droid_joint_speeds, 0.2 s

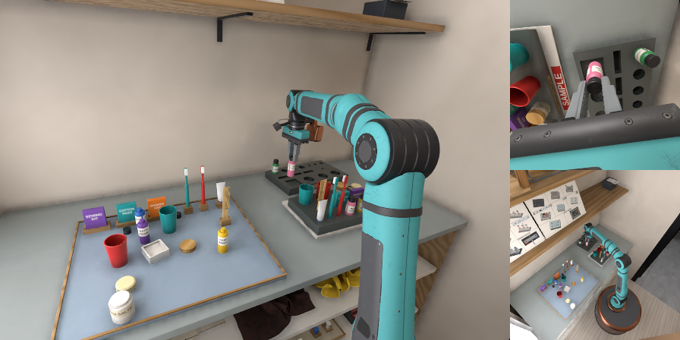R joints 15 12 84 0 84 67, 760 -190 151, 0 0 -100, 99 14 0, 22. Camera -88 405 557, 81 -41 -42, -43 -90 5

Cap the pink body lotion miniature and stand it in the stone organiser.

[0.16, 0.36, -0.48, -0.01, 0.11, 0.24, 1.00]
